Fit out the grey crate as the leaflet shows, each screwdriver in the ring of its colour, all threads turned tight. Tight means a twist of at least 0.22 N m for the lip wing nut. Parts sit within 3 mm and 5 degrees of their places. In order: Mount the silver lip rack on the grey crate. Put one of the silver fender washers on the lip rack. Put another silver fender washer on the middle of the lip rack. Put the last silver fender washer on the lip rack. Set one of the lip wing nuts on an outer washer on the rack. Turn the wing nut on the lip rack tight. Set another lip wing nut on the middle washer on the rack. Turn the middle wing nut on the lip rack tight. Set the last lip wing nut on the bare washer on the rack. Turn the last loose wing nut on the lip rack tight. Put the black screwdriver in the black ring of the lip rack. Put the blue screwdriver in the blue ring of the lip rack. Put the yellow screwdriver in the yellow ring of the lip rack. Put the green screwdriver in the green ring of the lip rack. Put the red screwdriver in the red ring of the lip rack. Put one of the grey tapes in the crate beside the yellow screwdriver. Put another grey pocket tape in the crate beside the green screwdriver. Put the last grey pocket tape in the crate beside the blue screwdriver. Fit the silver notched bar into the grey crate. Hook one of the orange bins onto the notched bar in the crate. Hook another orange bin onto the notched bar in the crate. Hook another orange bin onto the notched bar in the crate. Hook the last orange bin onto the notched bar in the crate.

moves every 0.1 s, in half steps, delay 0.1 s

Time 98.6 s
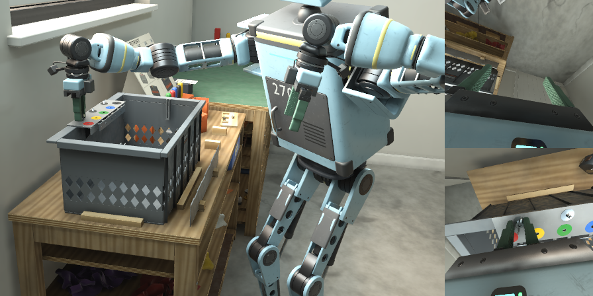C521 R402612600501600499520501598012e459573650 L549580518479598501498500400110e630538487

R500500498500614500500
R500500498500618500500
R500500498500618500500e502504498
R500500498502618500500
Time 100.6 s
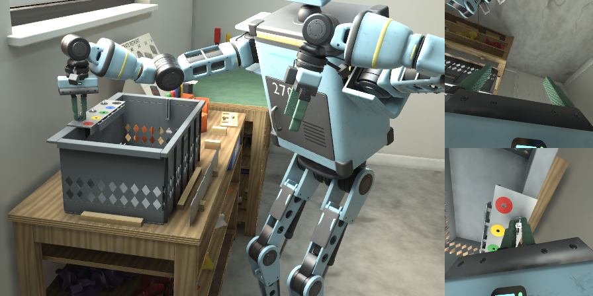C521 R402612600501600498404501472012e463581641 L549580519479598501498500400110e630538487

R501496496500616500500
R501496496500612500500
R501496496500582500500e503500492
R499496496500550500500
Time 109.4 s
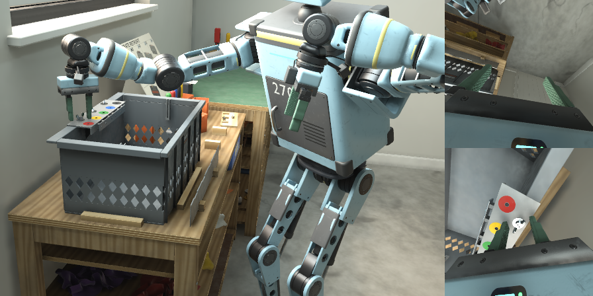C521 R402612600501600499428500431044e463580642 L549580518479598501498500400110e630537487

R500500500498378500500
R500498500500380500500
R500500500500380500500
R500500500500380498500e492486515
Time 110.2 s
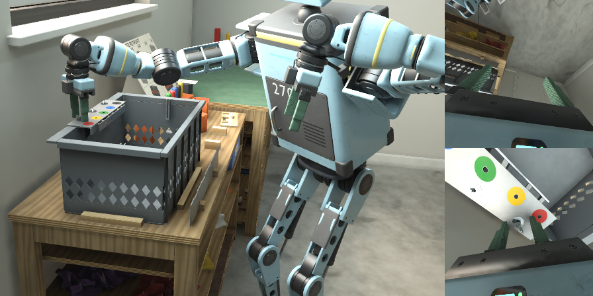C521 R402612600501600498584498445044e460577648 L549580518479598501498500400110e630538487

R500500498500378500500
R500500500500380500500
R500500502498380500500
R500500500498378500500
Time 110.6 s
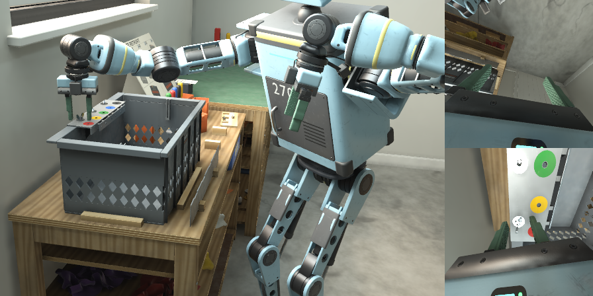C521 R402612600501600498595500531044e459575649 L549580518479598501498500400110e630538487

R500500500500380500500
R500500500500380500500
R500500500500378500500
R500500500498382500500
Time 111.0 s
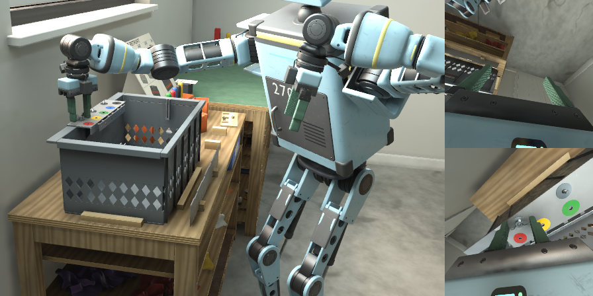C521 R402612600501600498535501594044e459574650 L549580518479598501498500400110e630538487

R500500500498404500500
R498500500500432500462
R500500500500486500500
R500500500500540500500
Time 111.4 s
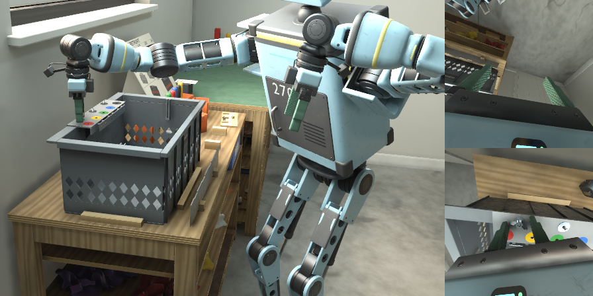C521 R402612600501600498475502597033e458573651 L549580518479598501498500400110e630538487

R500500498500584500500
R500500498500610500500e501500496
R500500498500620500500
R500500498500622500500
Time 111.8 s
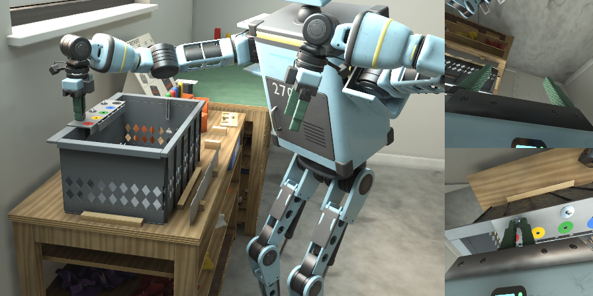C521 R402612600501600498538502593012e459573650 L549580519479598501498500400110e630537487

R500500498502624500500
R500500498502622500500
R500500498502622500500
R502500498500620500500
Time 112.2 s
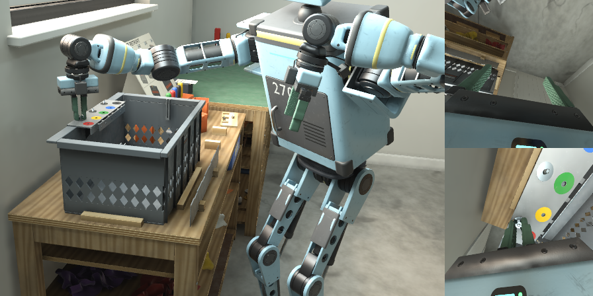C521 R402612600501600498596500527012e460575648 L549580519479598501498500400110e630537487

R502500498500620500500
R502498498500622500500
R502498498500620500500
R502498498502620500500
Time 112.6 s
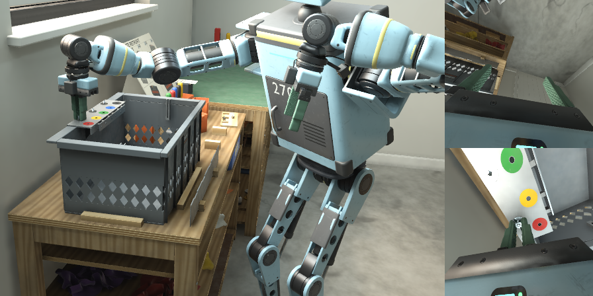C521 R401612600501600498581498442012e461578647 L549580518479598501498500400110e630537487

R502498498502620498500e503502490
R502498498500622500500
R502498498500622500500
R502498498500622500500
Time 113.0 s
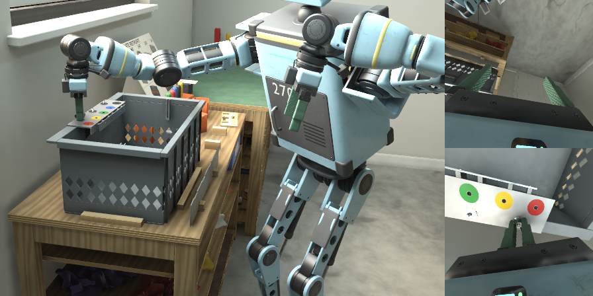C521 R401612600501600498506498400012e461579645 L549580518479598501498500400110e630538487

R502498498500622500500
R501498496500622500500
R501496496500620500500
R501496496500620500500
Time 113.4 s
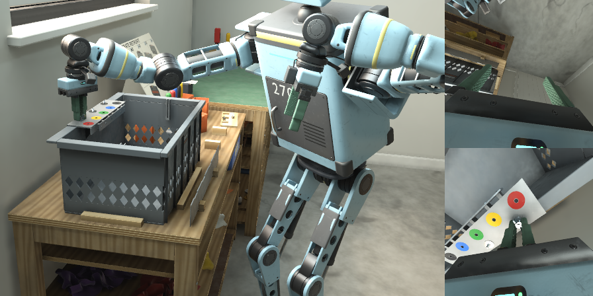C521 R401612600501600498425499433012e463581641 L549580519479598501498500400110e630538487

R501496496500622500500e506498487
R501496496500620500500
R501496496500622500500
R501496496500618500500
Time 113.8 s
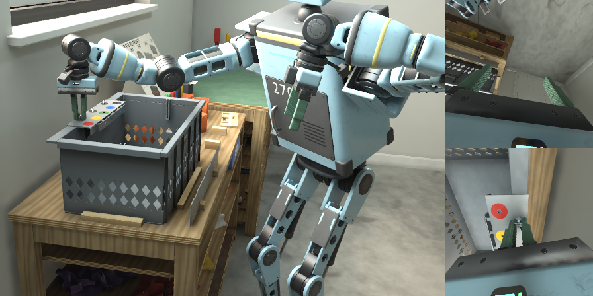C521 R402612600501600498401501517012e464582639 L549580519479598501498500400110e630537487

R501496496500598500500
R501496496500572500500
R501496496500540500500
hold
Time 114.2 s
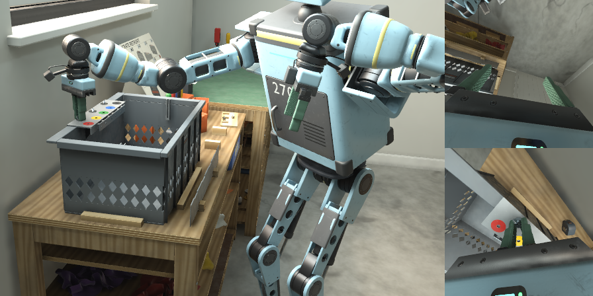C521 R402612600501600498431502573012e466582636 L549580519479598501498500400110e630537487

hold
R500500500500500500500
hold
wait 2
R502498498500476500532
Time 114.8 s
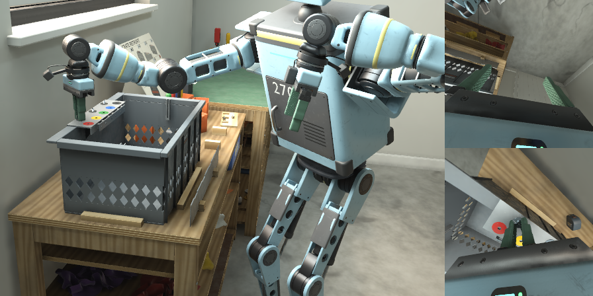C521 R402612600500600498434502575012e466582636 L549580518479598501498500400110e630537487

R501496496500448498500
R500496498500418500500
R498498500498398500500
R500502502500390500500
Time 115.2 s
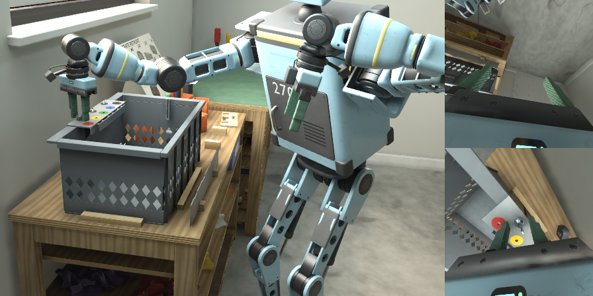C521 R402611600501600498407501538044e465581638 L549580518479598501498500400110e630537487

R500500502500390500500
R500500500498388500500
R500500498498386500500
R500500500500388500500
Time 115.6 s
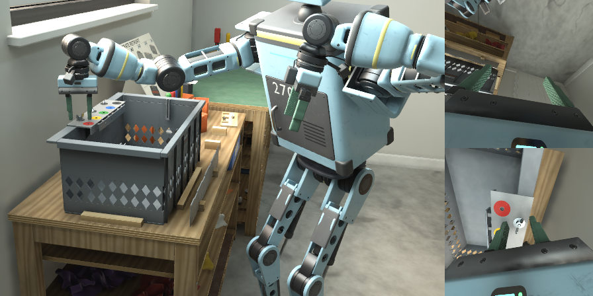C521 R402612600501600498409500458044e463581641 L549580518479598501498500400110e630537487

R500500500500388500500
R500500500500388500500
R500500500500388500500
R500500500500386498500
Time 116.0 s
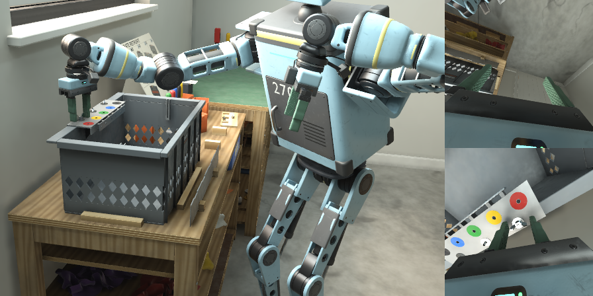C521 R402612600501600498470499404044e462580643 L549580518479598501498500400110e630537487

R498500500498388498500
R500500500498388500500e492490517
R500500500500388500500
R500500502500388500500
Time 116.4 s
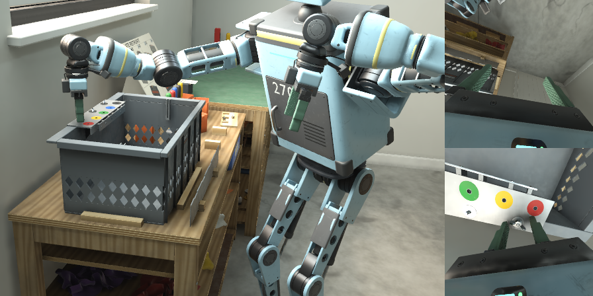C521 R402612600501600498551498414044e461577646 L549580518479598501498500400110e630537487

R500500500498386500500
R500500500498388500500
R500500500500388500500
R500500500500386500500
